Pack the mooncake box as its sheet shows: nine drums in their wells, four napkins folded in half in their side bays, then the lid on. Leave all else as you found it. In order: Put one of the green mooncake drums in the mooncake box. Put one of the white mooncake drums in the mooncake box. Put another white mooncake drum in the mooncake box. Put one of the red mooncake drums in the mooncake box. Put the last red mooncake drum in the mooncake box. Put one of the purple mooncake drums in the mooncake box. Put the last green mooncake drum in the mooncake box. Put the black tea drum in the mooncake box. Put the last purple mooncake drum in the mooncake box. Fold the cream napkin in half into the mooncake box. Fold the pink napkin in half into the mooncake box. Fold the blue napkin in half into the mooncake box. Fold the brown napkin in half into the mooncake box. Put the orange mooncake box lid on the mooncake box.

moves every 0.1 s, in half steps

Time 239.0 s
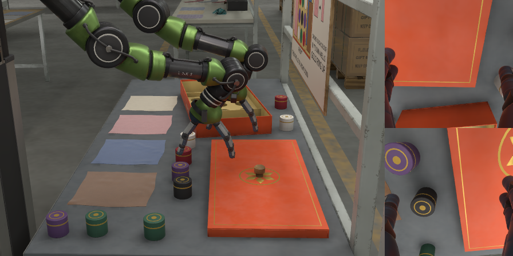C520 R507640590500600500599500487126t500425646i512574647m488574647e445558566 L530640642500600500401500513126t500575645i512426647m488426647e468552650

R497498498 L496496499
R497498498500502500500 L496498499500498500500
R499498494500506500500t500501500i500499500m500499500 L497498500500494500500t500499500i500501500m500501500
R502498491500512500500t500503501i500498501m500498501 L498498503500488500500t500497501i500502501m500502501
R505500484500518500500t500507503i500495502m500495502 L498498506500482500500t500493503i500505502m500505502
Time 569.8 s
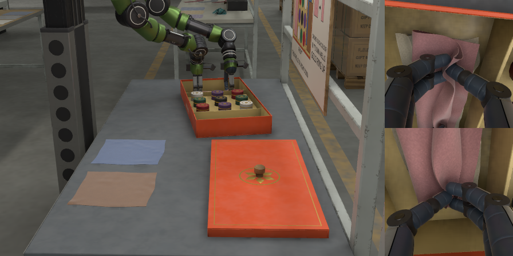C520 R505660812500600500511500401000t500495643i512505644m488506645e442564751 L542660814500600500511500401000t500504642i512494644m488494644e463564837

R497494500502500501500 L499494502502502501500
R498490503504500501500 L498490506504502501500
R496486505507500500500 L498484509507500500500
R498482506509500502500 L497482510509500502500
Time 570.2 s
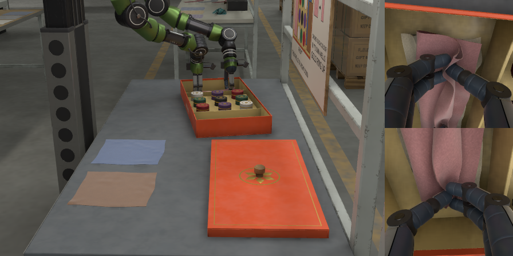C520 R505659812499600503511503401000t500495643i512505644m488506645e442565751 L542659815500600503511503401000t500504642i512494644m488494644e463565837

R497480508510500500500 L496478512512500501500
R499478512512500501500 L497478513512500501500
R497478513514500501500 L496476515514500501500
R498478516516500502500 L497478518516500502500
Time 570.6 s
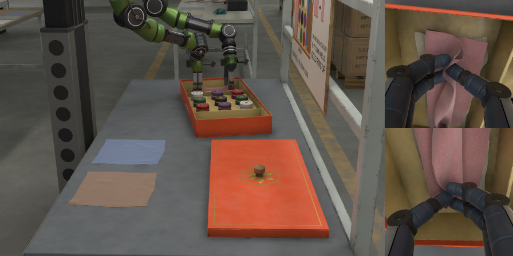C520 R505656815499600509511509401000t500495643i512505644m488506645e441565750 L542656818499600509510509401000t500504642i512494644m488494644e461565837

R496478515517500501500 L495478519518500503500
R495480516519500502500 L495478519519500502500
R495480516519500502500 L495480519519500502500
R497482518519500502500 L495482519519500502500
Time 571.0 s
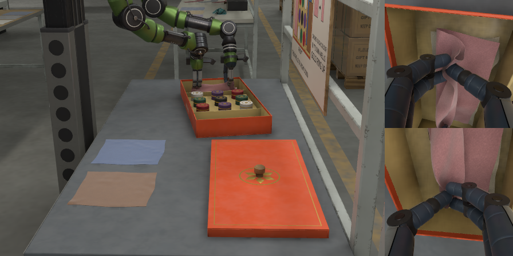C520 R504653818498598519510519402000t500495642i512505644m488506645e440566748 L541653822498598519510519402000t500504642i512494644m488494644e459566837

R495486519519500502500 L497484520519500502500
R495490519519500502500 L497488520519500502500
R495494519519500502500 L497492520519500502500
R495496519519500502500 L497496520519500502500
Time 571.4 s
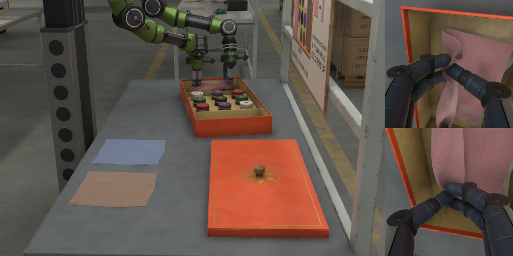C520 R504651821497596529510529405000t500495642i512505644m488506645e440566748 L541651825497596529510529405000t500504642i512494644m488494644e459566836

R497498518519500502500i500486493 L495498519519500502500
R498500516517500501500 L495502516517500501500
R499504512516500502500 L496504512514500501500
R497510508512500501500 L497510508512500501500
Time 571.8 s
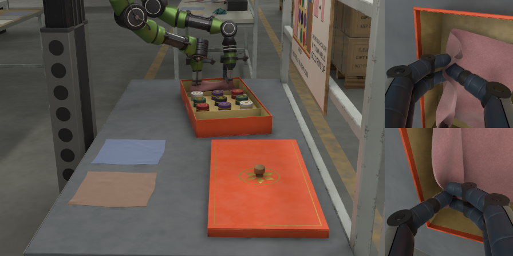C520 R504651824496592538510538408000t500495642i512505644m488506645e441565748 L541651828496593538510538408000t500504642i512494644m488494644e460566835

R498514503509500502500 L498512503510500500500
R496516499 L497514500
R498516496 L498516496503500500500
R498516493498500499500 L498516493497500500500
